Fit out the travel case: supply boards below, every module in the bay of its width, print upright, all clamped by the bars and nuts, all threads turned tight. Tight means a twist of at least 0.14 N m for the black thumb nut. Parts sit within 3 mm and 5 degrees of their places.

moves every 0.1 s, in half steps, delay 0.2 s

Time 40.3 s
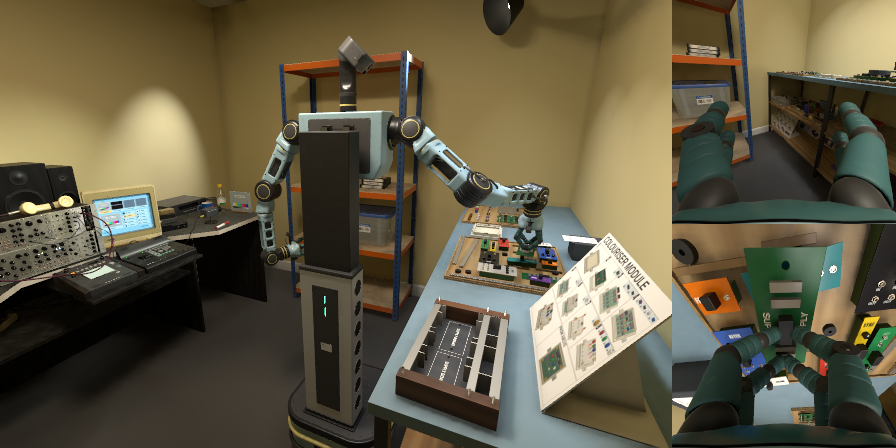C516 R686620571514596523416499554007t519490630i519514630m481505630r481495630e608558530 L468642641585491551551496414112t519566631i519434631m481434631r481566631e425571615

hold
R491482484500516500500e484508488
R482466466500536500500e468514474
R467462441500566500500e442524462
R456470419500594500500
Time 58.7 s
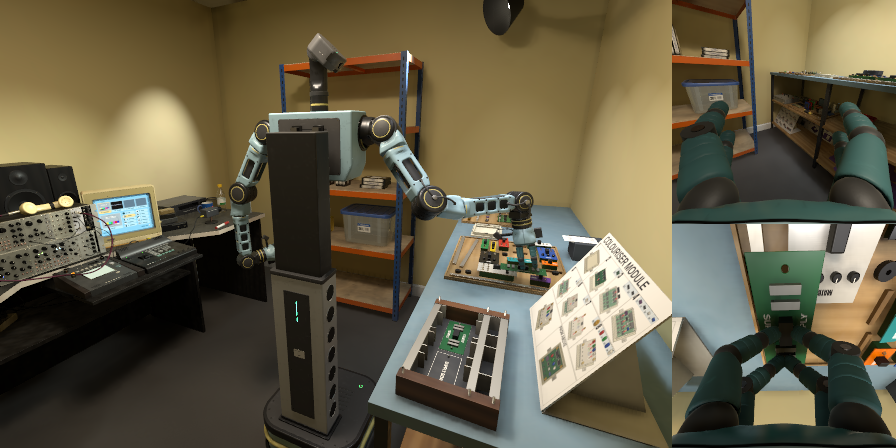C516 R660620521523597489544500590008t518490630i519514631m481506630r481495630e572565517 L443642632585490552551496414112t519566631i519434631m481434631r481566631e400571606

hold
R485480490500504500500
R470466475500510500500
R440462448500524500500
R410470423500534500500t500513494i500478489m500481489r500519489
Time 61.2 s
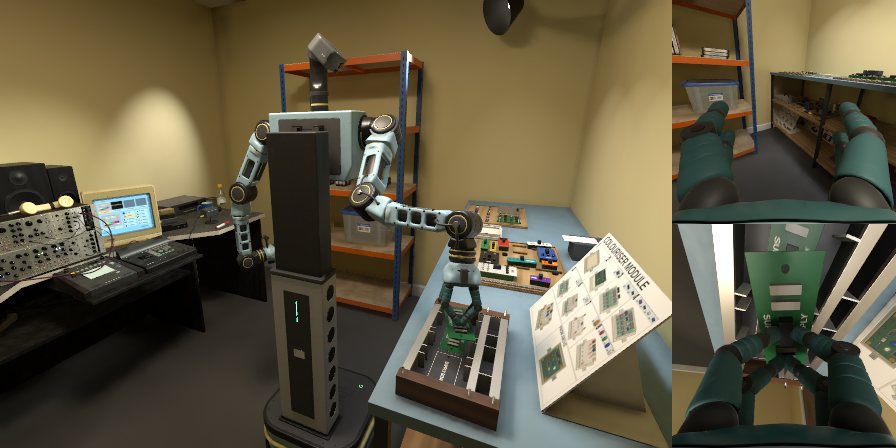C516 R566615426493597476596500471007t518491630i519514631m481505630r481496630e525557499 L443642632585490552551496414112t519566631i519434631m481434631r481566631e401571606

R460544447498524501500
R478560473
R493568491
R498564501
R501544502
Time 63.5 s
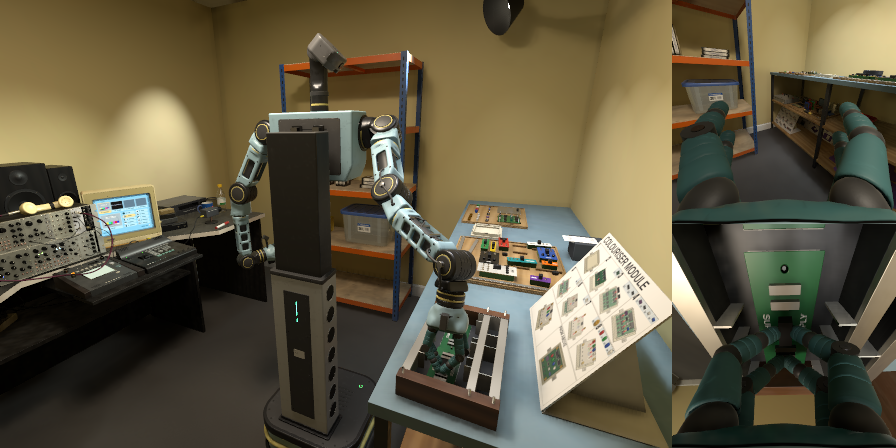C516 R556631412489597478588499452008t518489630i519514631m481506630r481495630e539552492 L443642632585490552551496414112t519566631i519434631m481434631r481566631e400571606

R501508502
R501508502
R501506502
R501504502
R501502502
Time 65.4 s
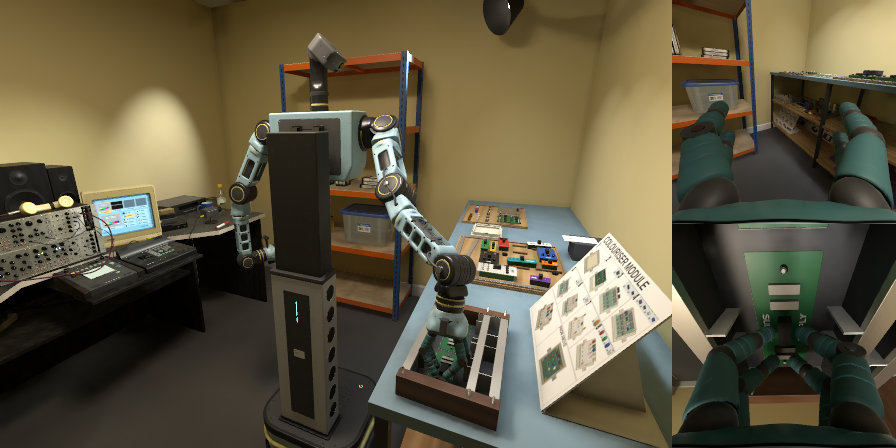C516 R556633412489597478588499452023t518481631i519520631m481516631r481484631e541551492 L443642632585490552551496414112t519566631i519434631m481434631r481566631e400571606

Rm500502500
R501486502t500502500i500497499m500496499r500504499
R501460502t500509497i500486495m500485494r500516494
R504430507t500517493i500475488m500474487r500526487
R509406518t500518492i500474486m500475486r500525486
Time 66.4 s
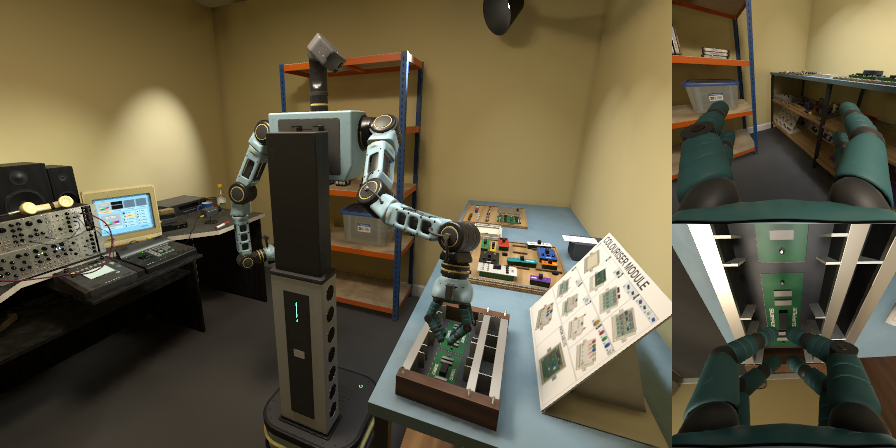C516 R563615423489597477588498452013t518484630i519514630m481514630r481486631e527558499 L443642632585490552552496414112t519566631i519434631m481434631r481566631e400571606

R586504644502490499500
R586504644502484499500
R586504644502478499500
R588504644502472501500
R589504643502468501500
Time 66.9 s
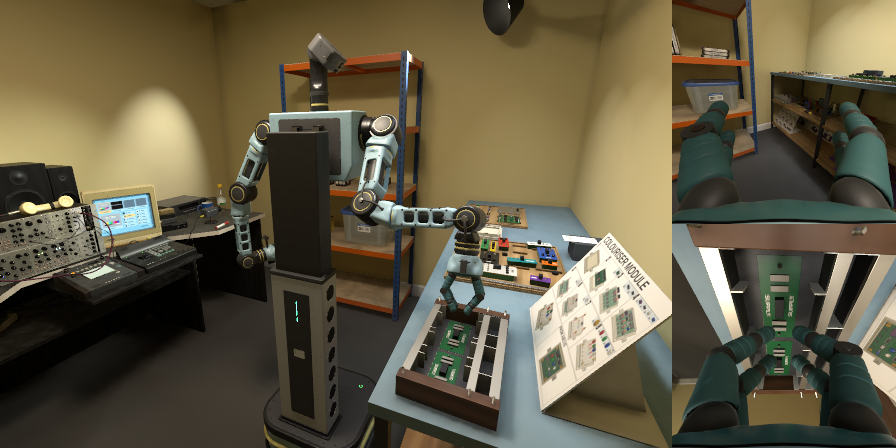C516 R582615455492597476592498461017t518483631i519516631m481516631r481483631e524567510 L443642632585490552552496414112t519566631i519434631m481434631r481566631e400571606

R589506643502462501500
R589506643502456499500e526524532
R589504643502450499500e531522529
R591504643502444499500
R591502643502438499500
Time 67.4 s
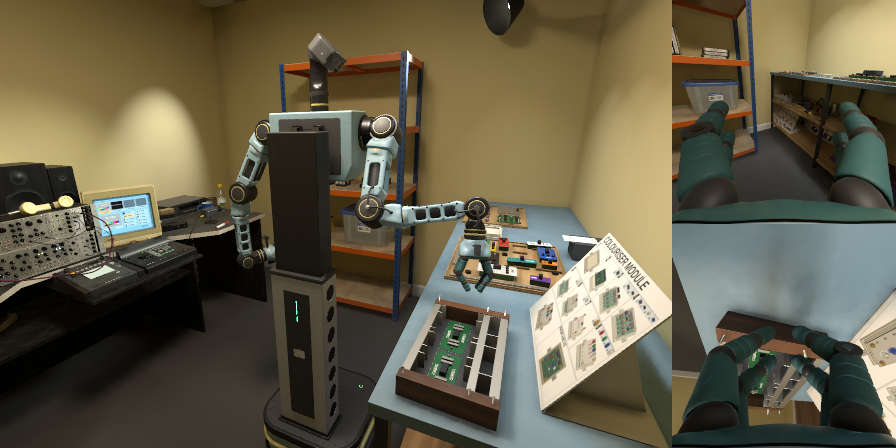C516 R599616482497597475599499486017t518483631i519516631m481516631r481483631e528572517 L443642632585490552551496414112t519566631i519434631m481434631r481566631e400571606

R591504643502434499500
R592504645502428499500
R592504647502424499500
R593504649502418499500
R593502649502412499500
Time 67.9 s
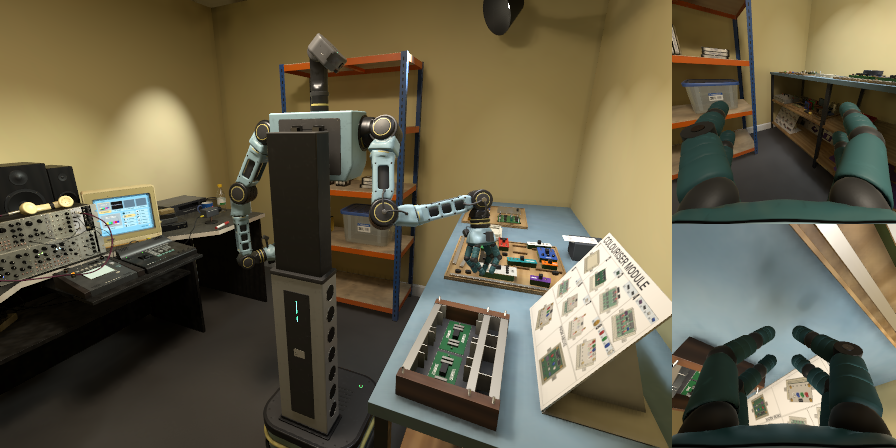C516 R621617515510597477592500540017t518483631i519516631m481516631r481483631e539575520 L443642632585490552551496414112t519566631i519434631m481434631r481566631e400571606

R591504649502408499500
R590504652502402499500
R588504652500398500500
R588502654502392499500
R586502655502388499500
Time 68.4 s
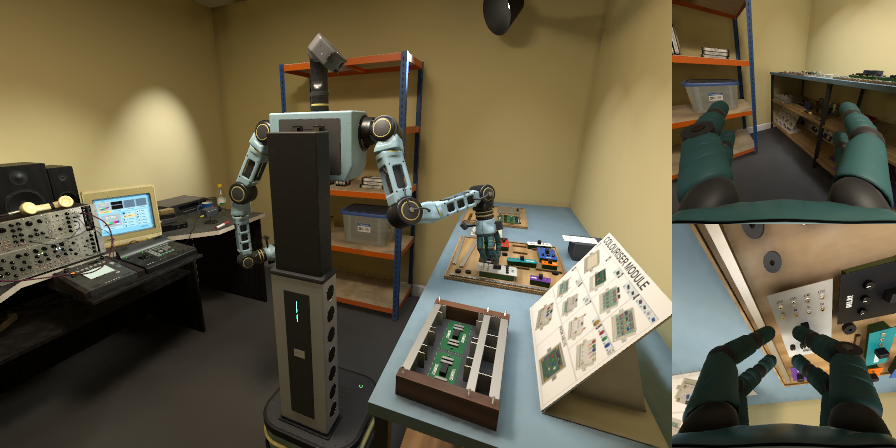C516 R641618548522597488545501589017t518483631i519517631m481516631r481483631e558573522 L443642632585490552551496414112t519566631i519434631m481434631r481566631e400571606

R584502655502384499500e604468546
R580502654502380499500e601462559
R578500655504374499500e601454574
R573500650504374499500e597444587
R568500641504376499500e588438607
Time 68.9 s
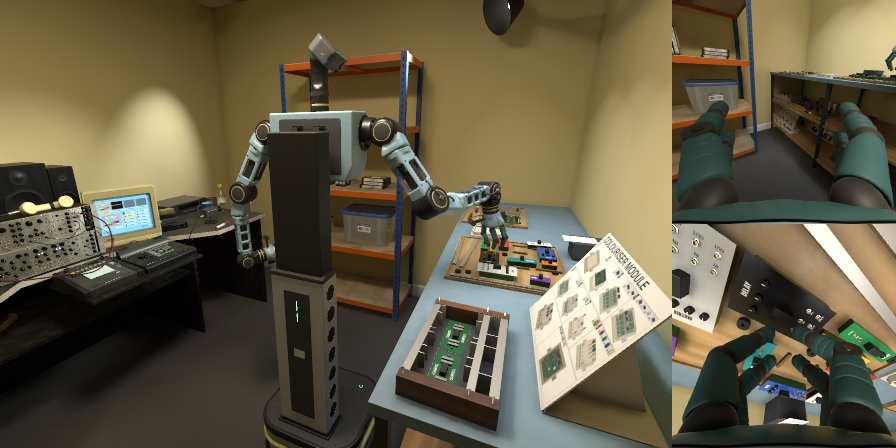C516 R657620578523597507469501595017t518483631i519517631m481517631r481483631e581566532 L443642632585490552551496414112t519566631i519434631m481434631r481566631e400571606

R558496619503392497500e571436613
R546494591505414496500
R529494560503442497500
R514496529503468497500
R503496512501486498500
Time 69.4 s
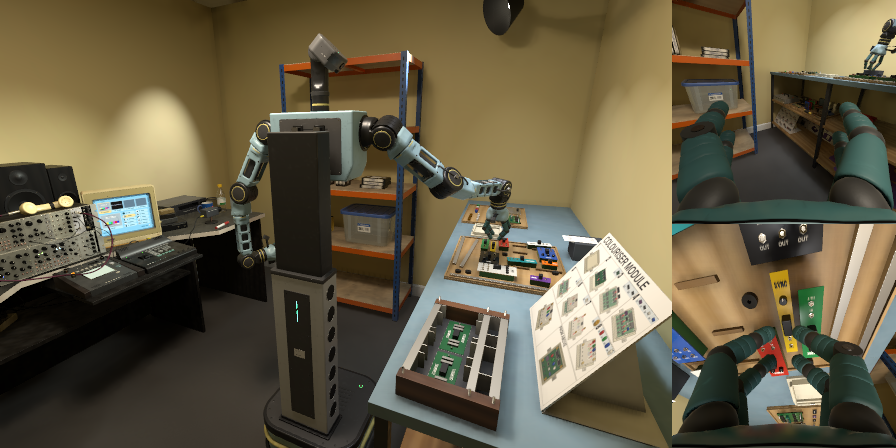C516 R669620602512597522413500550017t518483631i519517631m481517631r481483631e595553554 L444642632585491552551496414112t519566631i519434631m481434631r481566631e401571606

hold
R498498499
hold
R498502499
R495510497
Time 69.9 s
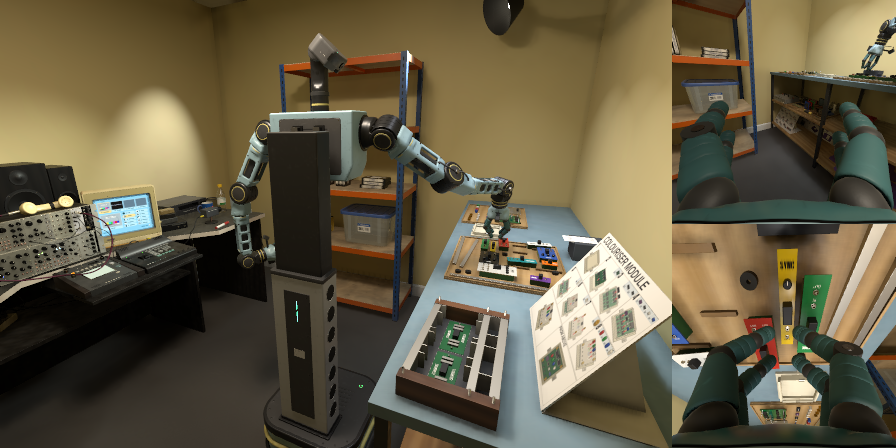C516 R669620604512597523410500544017t518483631i519517631m481517631r481483631e596551557 L444642632585490552551496414112t519566631i519434631m481434631r481566631e401571606

R493522496
R493528496
R493530498502498499500
R496528499
R498526499
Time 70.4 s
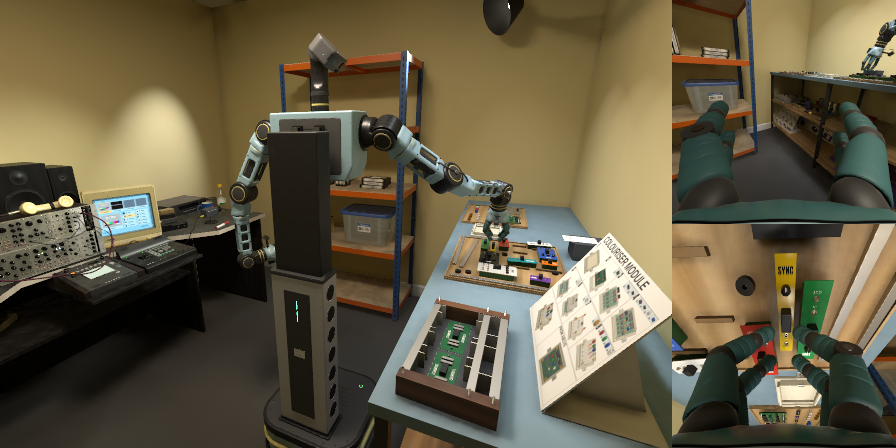C516 R668625604511597524410500544017t518483631i519517631m481517631r481483631e596552558 L444642632585491552551496414112t519566631i519434631m481434631r481566631e401571606

R498516499500500500500
R498508499
hold
hold
hold
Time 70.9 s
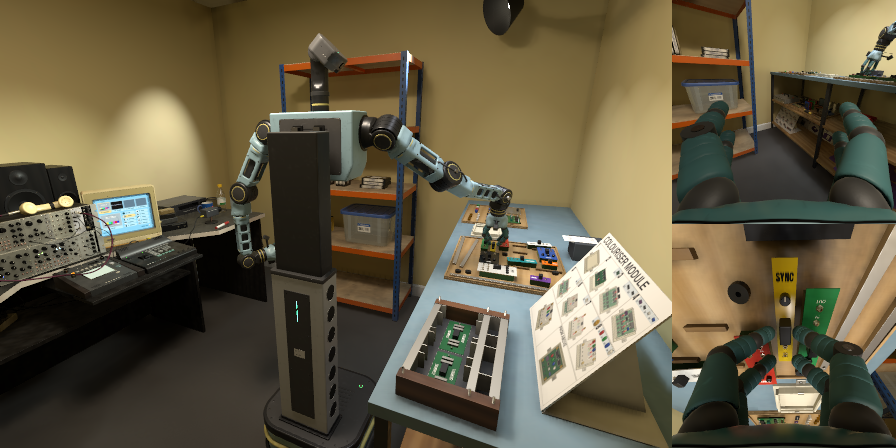C516 R668628604511597524410500544017t518483631i519517631m481517631r481483631e596551560 L444642632585490552551496414112t519566631i519434631m481434631r481566631e401571606

hold
hold
R497496497
R495496497
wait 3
Rt500504500i500495500m500495500r500505500
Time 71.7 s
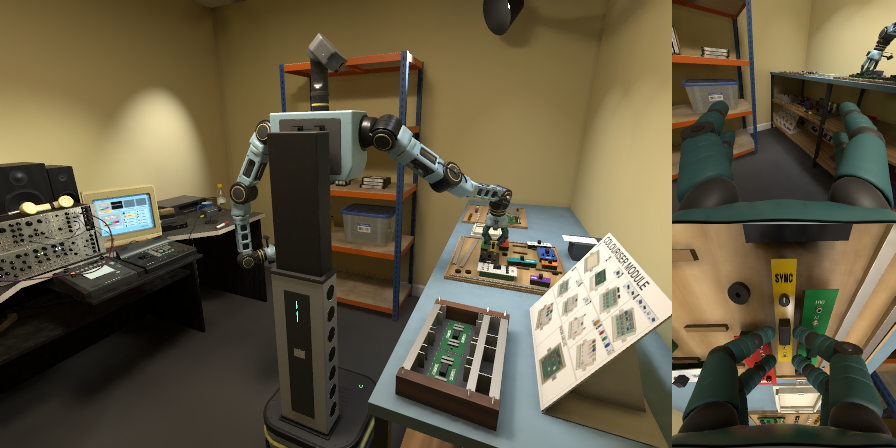C516 R668628603511597524410500544017t518483631i519517631m481517631r481483631e596551559 L444642632585490552551496414112t519566631i519434631m481434631r481566631e401571606

R498498499
Rt500504500m500495500r500505500
Rt500504500i500495500m500495500r500505500
Rt500499500i500501500m500495500r500505500
Rt500499500i500500499m500495500r500505500
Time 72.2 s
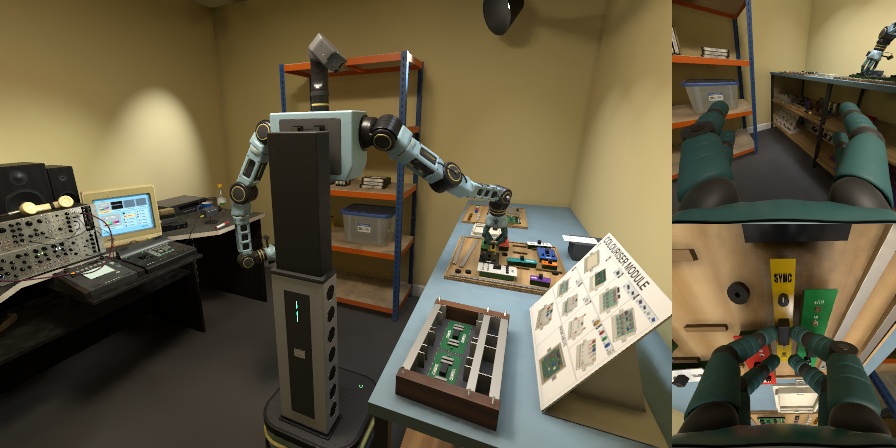C516 R668628604511597524410500544010t518487631i519513631m481511631r481489631e596552559 L444642632585490552551496414112t519566631i519434631m481434631r481566631e401571606

Ri500500499m500495500r500505500
Rt500505498i500492497m500494497r500506497
Rt500514494i500479491m500483490r500518490
Rt500521489i500469482m500472481r500528481
R498494499t500522488i500467480m500471479r500530479
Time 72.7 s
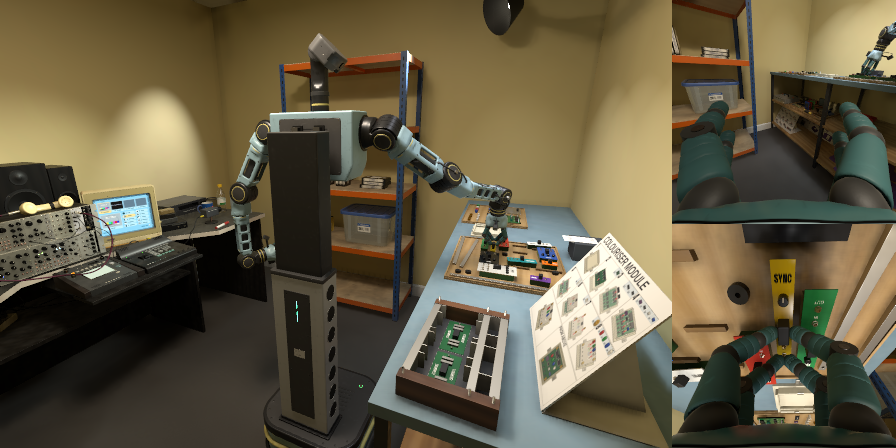C516 R668628603511597524410500544006t518488630i519511630m481505630r481494630e596552559 L444642632585490552551496414112t519566631i519434631m481434631r481566631e401571606

R498472499i500468480
R496446495t500521489
R493416481m500472480
R483404461
R465418425
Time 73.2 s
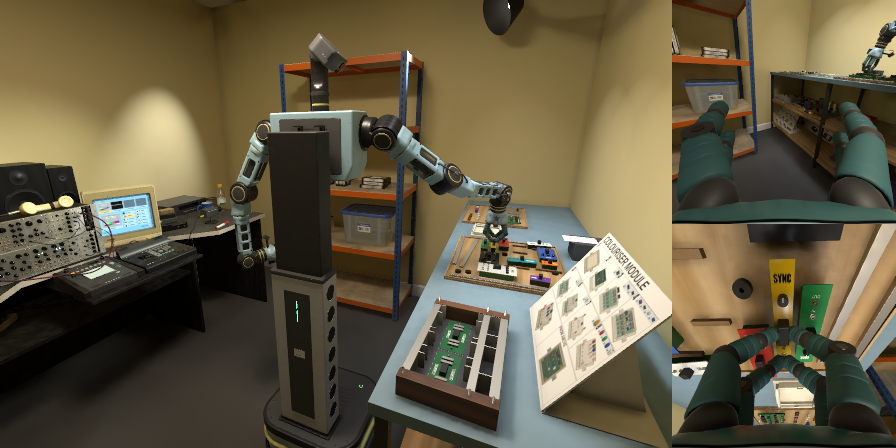C516 R668621603511597524410500544005t518489630i519511630m481505629r481495630e595553554 L444642632585491552551496414112t519566631i519434631m481434631r481566631e401571606

R447442390
R436470364501502502500e445526360
R430486353501504502500e428524368
R431494349501512502500e416524382
R431498347499518502500e405518396
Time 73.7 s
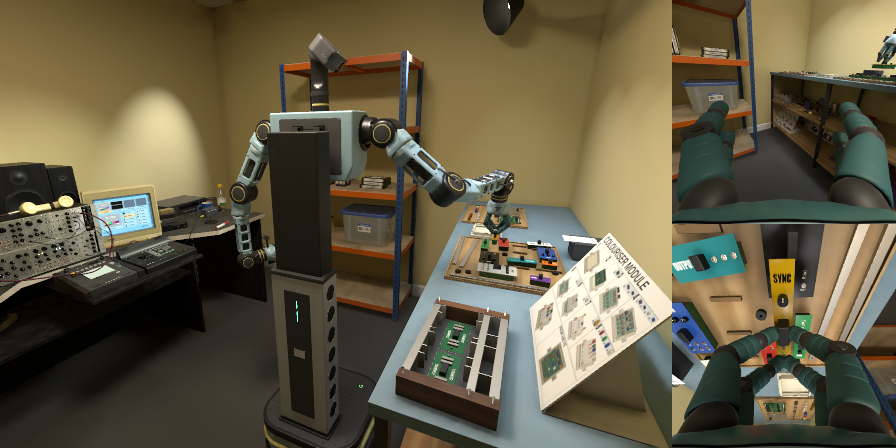C516 R656609578512596524411500545005t518489630i519511630m481505629r481495630e586559527 L444642632585490552551496414112t519566631i519434631m481434631r481566631e401571606

R431500347499526502500e398516408
R430500345499532502500e391512420
R430500345499542502500e386508434
R428500346499552502500e382506448
R428500346499564502500
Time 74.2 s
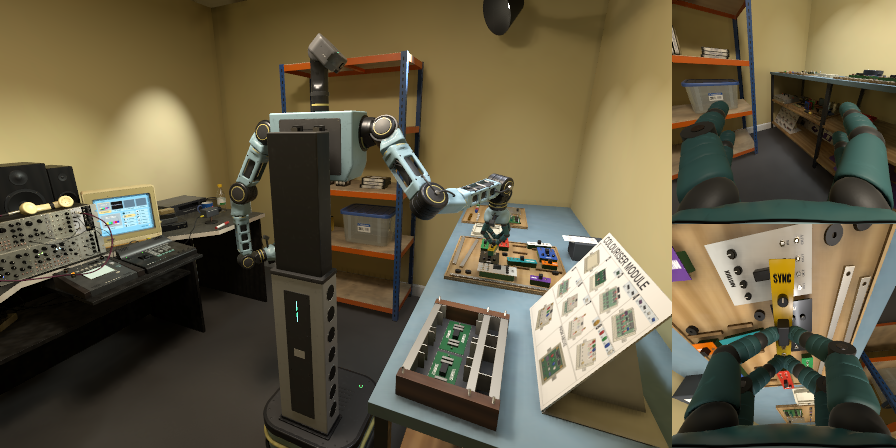C516 R643609549516596522421499561005t518489630i519511630m481505629r481495630e564562507 L443642632585491552551496414112t519566631i519434631m481434631r481566631e400571606

R426502344499574502500
R426502344499586502500
R423502343499598502500e388506502
R421502343499610502500e397510518
R418502346499620502500
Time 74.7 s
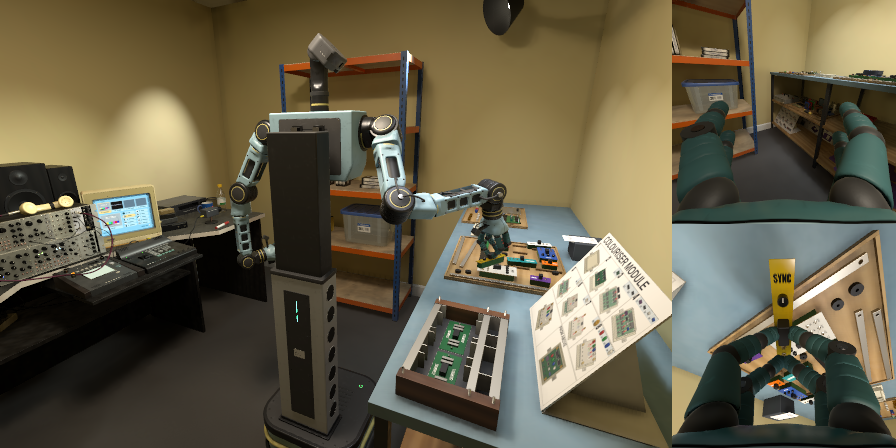C516 R628609516524596511465498593005t518489630i519511630m481505629r481495630e539563502 L443642632585490552551496414112t519566631i519434631m481434631r481566631e401571606

R419502356498626501500
R420502367498630501500
R421502379498632501500
R422502391499632502500e483522538
R425502400499634502500e499524535
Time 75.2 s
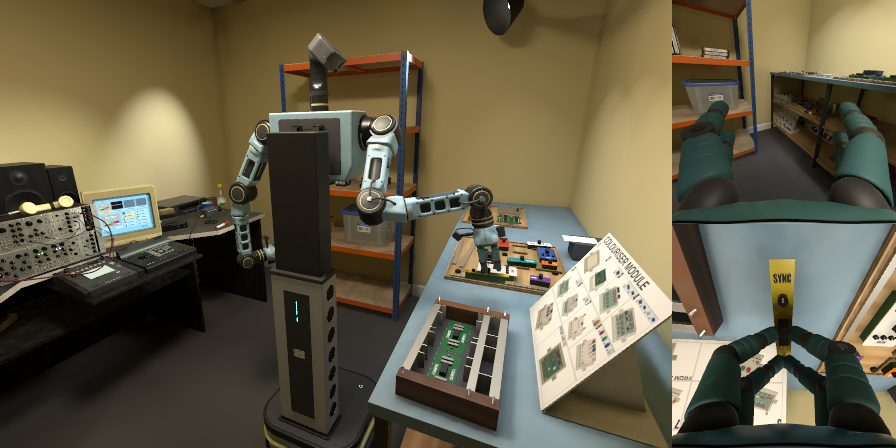C516 R611609486524597489551498586005t518489630i519511630m481505629r481495630e524565508 L443642632585490552551496414112t519566631i519434631m481434631r481566631e401571606

R427502410501634502500e513524532
R427504416498634501500e521522525
R429502422498632501500e530520519
R428502427499632502500t500520490i500468479e539516512
R429502430499632502500
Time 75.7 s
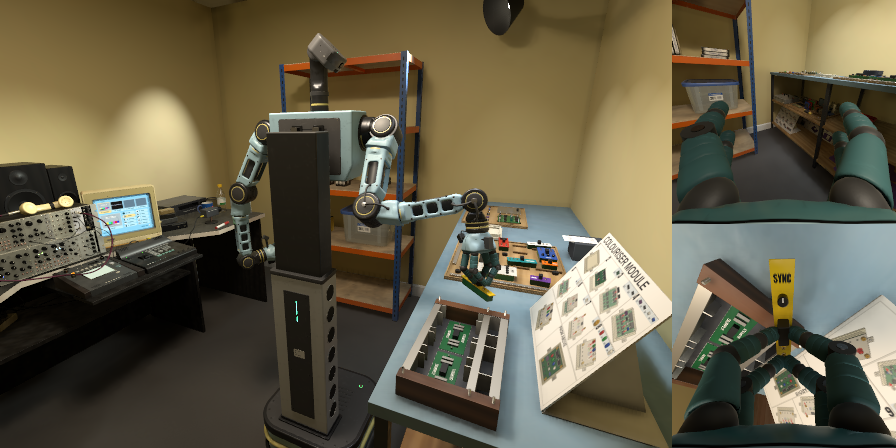C516 R595609466504597475600497507005t518489630i519511630m481505629r481495630e526570514 L443642632585490552551496414112t519566631i519434631m481434631r481566631e400571606

R430502434499632502500
R433502440498632501500
R434502441498632501500
R436502443499632502500
R439502444499632502500
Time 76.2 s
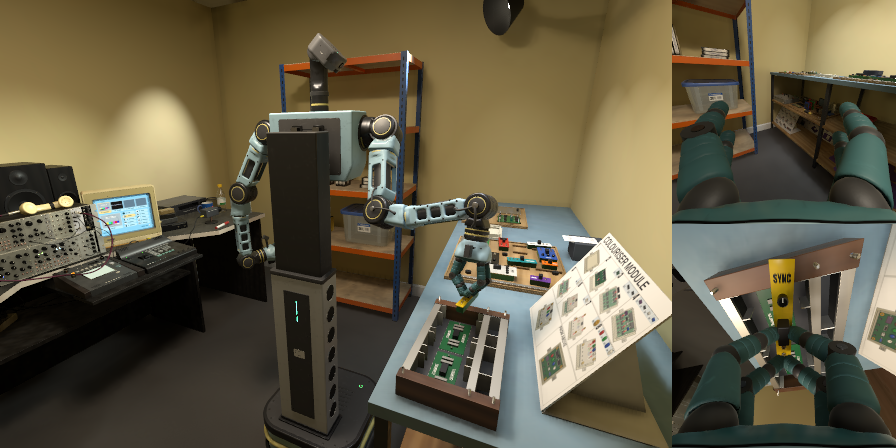C516 R580609452482597483562498422005t518489630i519510630m481505629r481495630e537571513 L443642632585490552551496414112t519566631i519434631m481434631r481566631e401571606

R441504446499630502500
R448508448497626503500
R454514455499616502500e530460452
R468528467499586502500e509466458
R480538481499554502500e494476471
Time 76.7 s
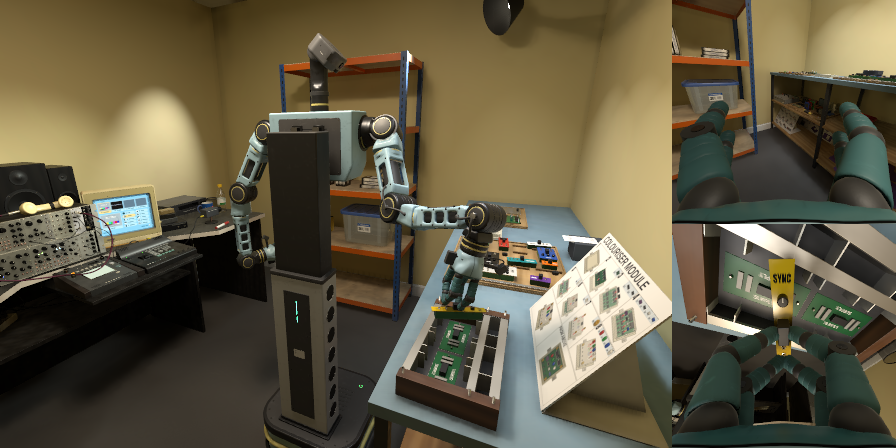C516 R567611439475597507467498406005t518489630i519510630m481505629r481495630e547565505 L443642632585490552551496414112t519566631i519434631m481434631r481566631e401571606

R490534492e492488486
R496518501498510501500
hold
hold
hold
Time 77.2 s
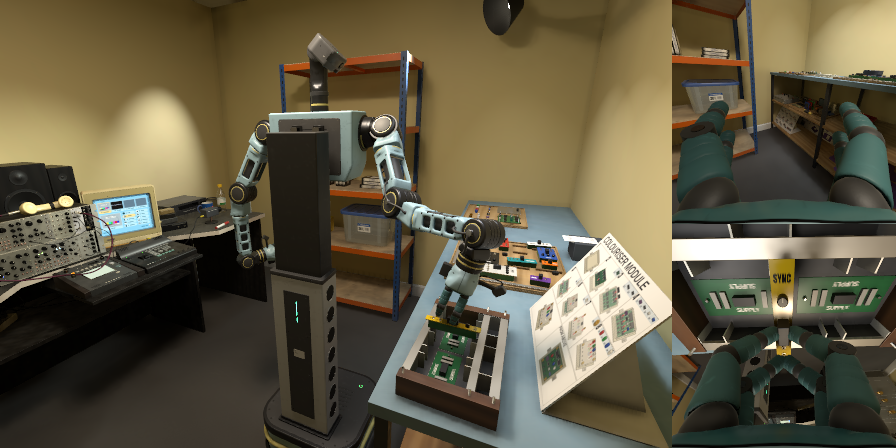C516 R565616438475596511452497412005t518489630i519510630m481505629r481495630e547562501 L443642632585490552551496414112t519566631i519434631m481434631r481566631e400571606

hold
hold
hold
R501500504
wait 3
R502498501i500467478
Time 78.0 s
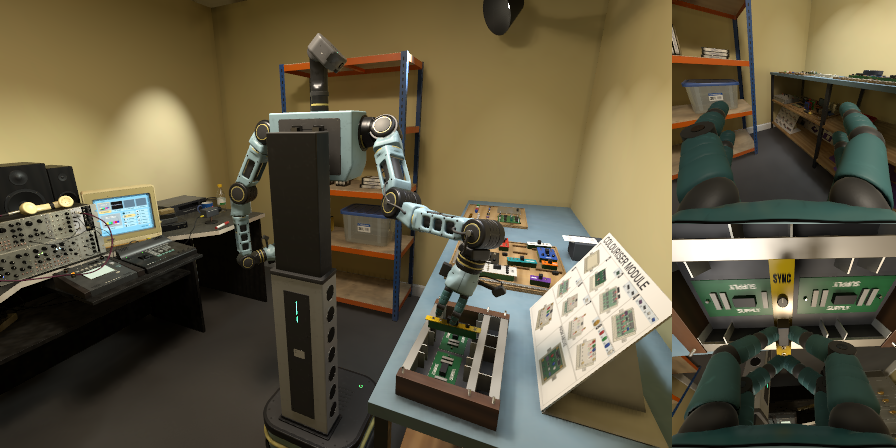C516 R566616438475596510452497412005t518489630i519510630m481505629r481495630e547562501 L443642632585490552551496414112t519566631i519434631m481434631r481566631e400571606

R504500501
R508504500498500499500
R507508502e493498496
R505510503e490496494
R501510502
R501510502
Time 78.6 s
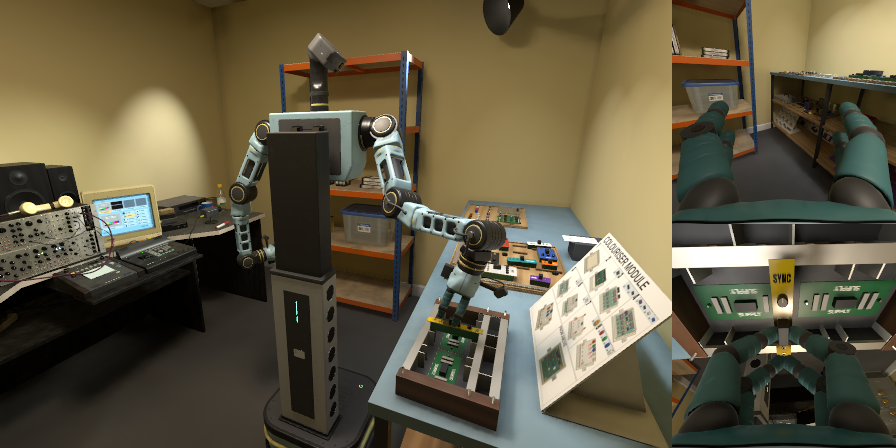C516 R567617438476596510452497412005t518489630i519510630m481505629r481495630e546562501 L443642632585490552551496414112t519566631i519434631m481434631r481566631e401571606

R501512502
R501512502
R502514501
R504514501
R504516501
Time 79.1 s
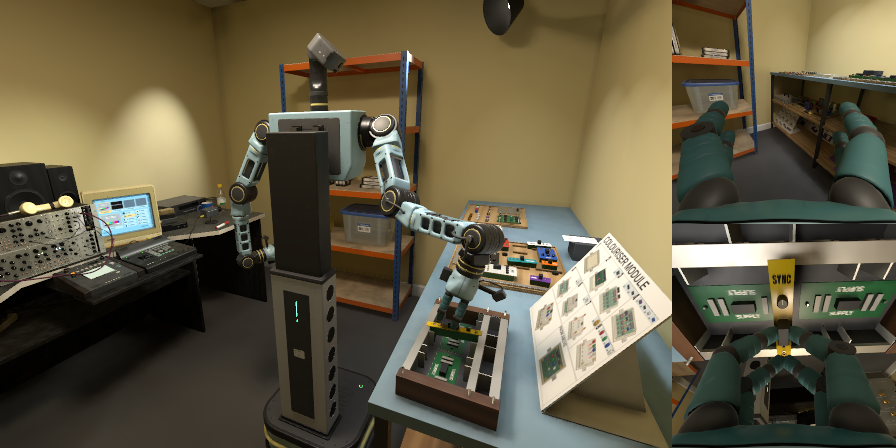C516 R566620438476597510452497413005t518489630i519510630m481505629r481495630e546561501 L443642632585490552551496414112t519566631i519434631m481434631r481566631e401571606

R506516500
R508514500
R508514500
R506502498
hold
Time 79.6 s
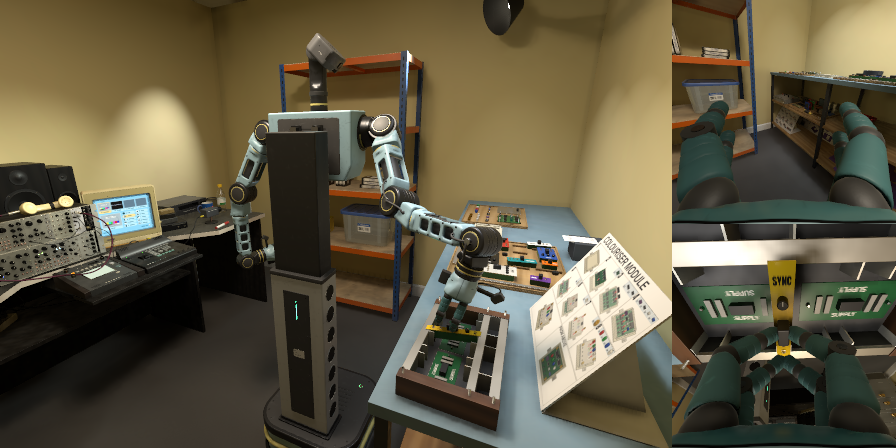C516 R566621438476597509452496413005t518489630i519510630m481505629r481495630e546561501 L443642632585490552551496414112t519566631i519434631m481434631r481566631e401571606

hold
hold
hold
hold
R508498500
R510492499
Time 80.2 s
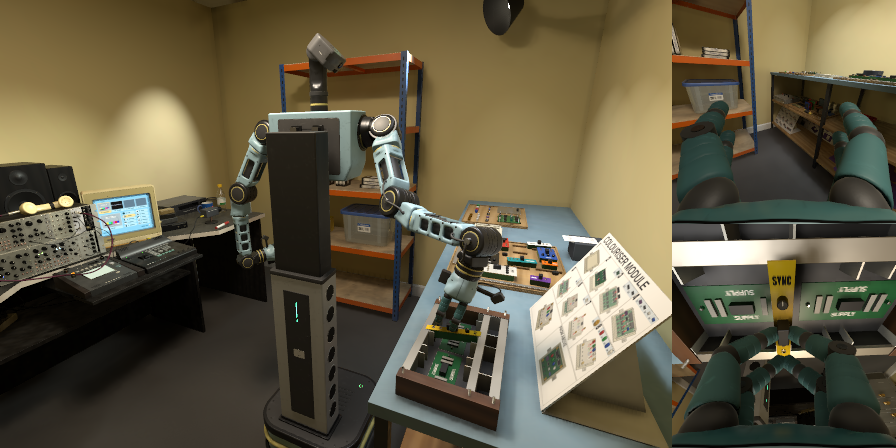C516 R566621438476597509452497413005t518489630i519510630m481505629r481495630e546562501 L443642632585490552551496414112t519566631i519434631m481434631r481566631e401571606

R508482500
R508474500
R508470500
R506468500
hold
Ri500477485m500472481r500528480
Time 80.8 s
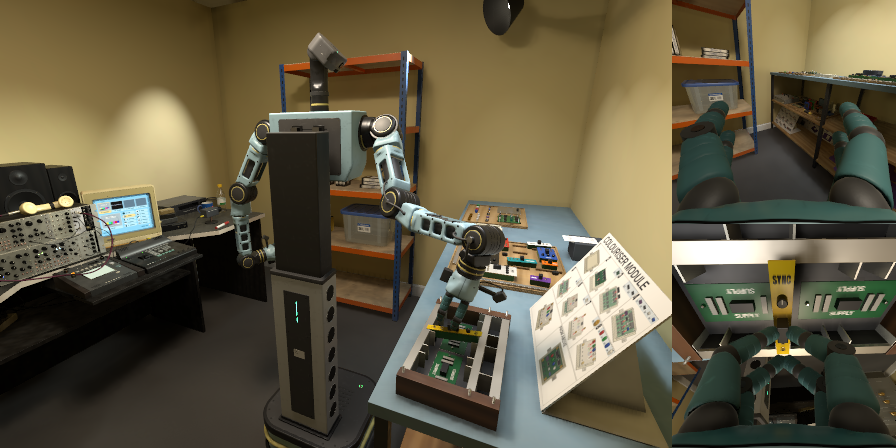C516 R567617437475596510452497412000t518493629i519503627m481505629r481495630e546561501 L444642631585490552552497414112t519566631i519434631m481434631r481566631e401571606

Rt500517490i500477484m500471480r500529479
Rt500500503i500503504m500499502r500501501
hold
Ri500501503m500499501
Rt501502500i500499500m500496499r500504499
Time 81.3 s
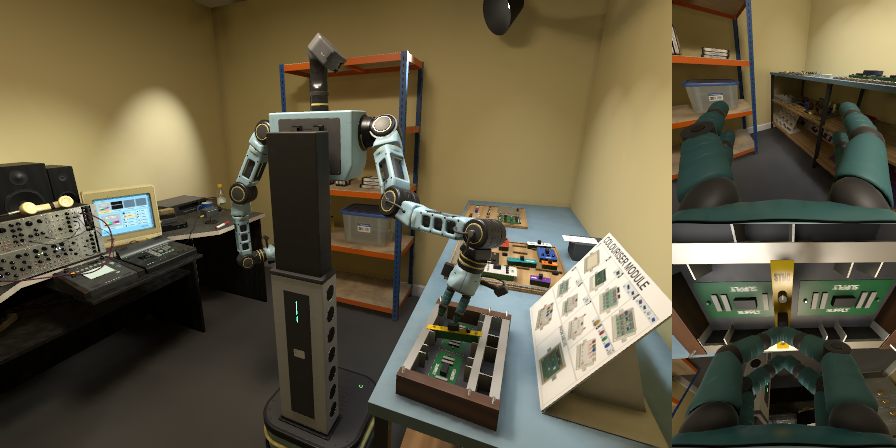C516 R567616437476597510452497412000t518492630i519505629m481506631r481494631e546561500 L443642632585490552551496414112t519566631i519434631m481434631r481566631e401571606

R502498501505500511500t501512494i500484492m500482490r500518491
R506498500513498523500t500520489i500473483m500471481r500530481
R512498497520498536500t500518490i500475484m500472482r500528482
R512500499521498540500t500510495i500485491m500482490r500518490
R508502500515498531500t500503498i500495497m500493496r500508496
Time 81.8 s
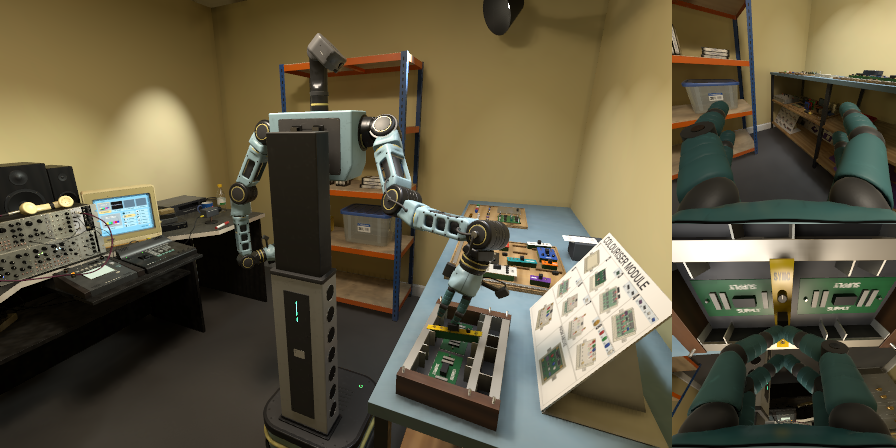C516 R567616438468594514453497412000t519494630i519504630m481505631r481495631e551556496 L443642632585490552551496414112t519566631i519434631m481434631r481566631e401571606

R503506503t500510495i500484491m500482490r500518490
R501512504t500518490i500473482m500471480r500530480
R501516504t500521487i500470479m500467476r500533476e524474496
R501498502m500467476e498504501
Rr500533476e487516504
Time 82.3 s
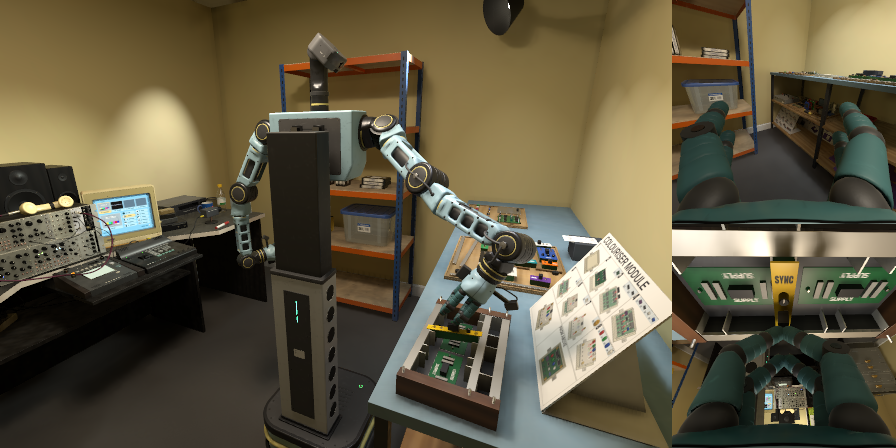C516 R568616437453586521454496411000t518494630i519504629m481505631r481495631e564542490 L443642632585490552551496414112t519566631i519434631m481434631r481566631e401571606

R502498501t500521488i500471480
Ri500470480m500467476
hold
hold
R506492498499486498500
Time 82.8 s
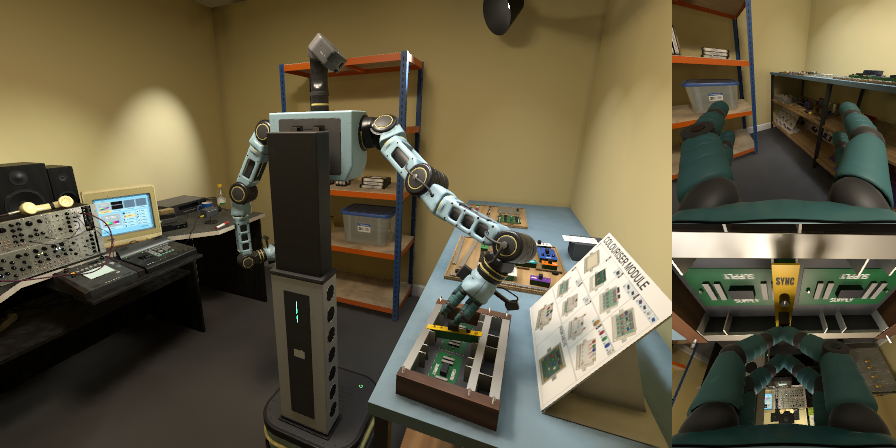C516 R568616437453586521454497411000t518494630i519504629m481505631r481495631e562544491 L443642632585490552552496414112t519566631i519434631m481434631r481566631e401571606

R514488492499468496500t500515492i500478486m500475484r500525484
R528486482500440492500t500509496i500487493m500484491r500516491
R537490475501420489500t500502499i500497498m500494496r500506496
R544494471503406489500t500500499i500500499m500497498r500503498
R544500471503406489500t500500499
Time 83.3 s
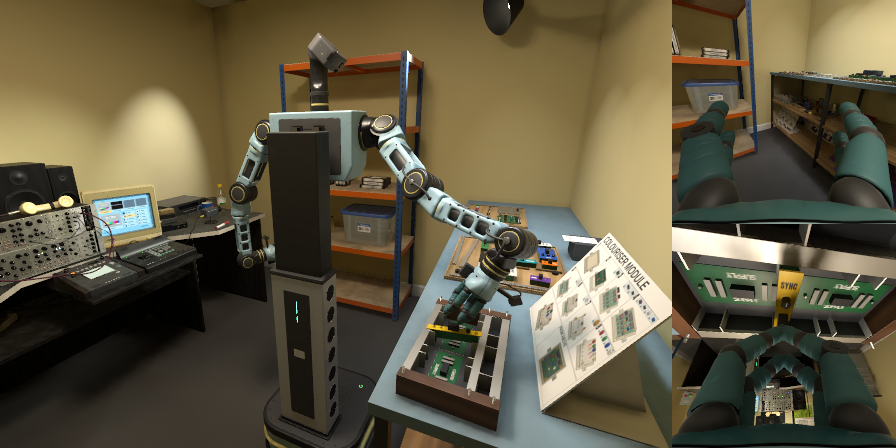C516 R571614435453587510474498403000t518494630i519504630m481505631r481495631e558550493 L443642632585490552551496414112t519566631i519434631m481434631r481566631e401571606

R533510476504428491500
R521520486502454493500m500496498r500504498
R510518493
hold
hold
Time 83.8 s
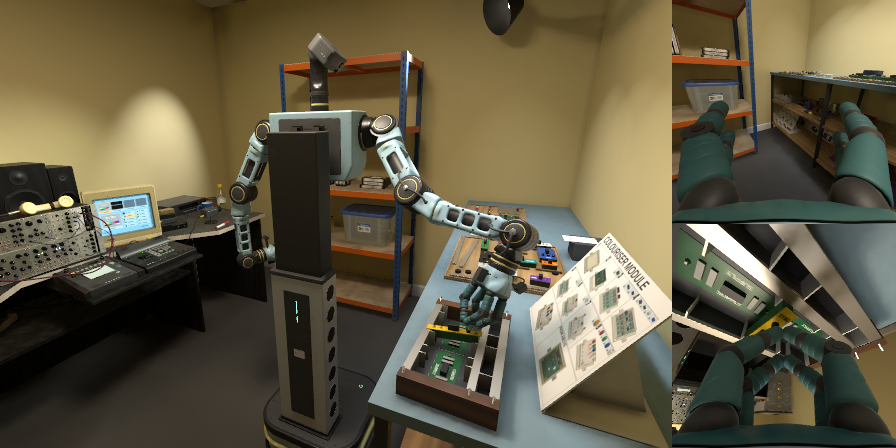C516 R578616429459590488527500404000t518492630i519506629m481506631r481493631e555554495 L443642632585490552551496414112t519566631i519434631m481434631r481566631e401571606

R499500504500500500500
Rt500500501i500501501m500502500r500499500
hold
R501500502r500499500
R501502502t500499500i500503501m500502500r500498500
R500504500t500506496i500490495m500489494r500511494
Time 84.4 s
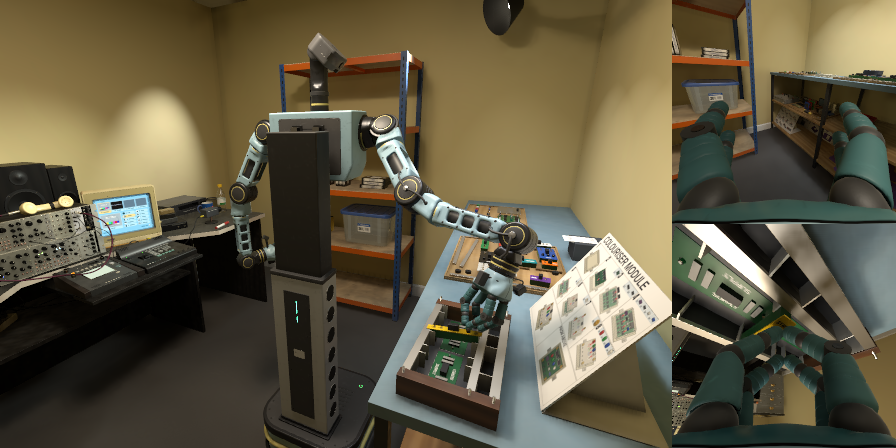C516 R579617429459591488529500404000t518492631i519507630m481508631r481492631e555554495 L443642632585490552551496414112t519566631i519434631m481434631r481566631e401571606

R501506502t500515491i500478486m500477485r500524485
R501506502t500520488i500470479m500470479r500530478
R501506502t500513493i500480487m500479487r500521486
R501506502t500506497i500489494m500489494r500512493
R501506502t500499500i500499499m500499499r500502499
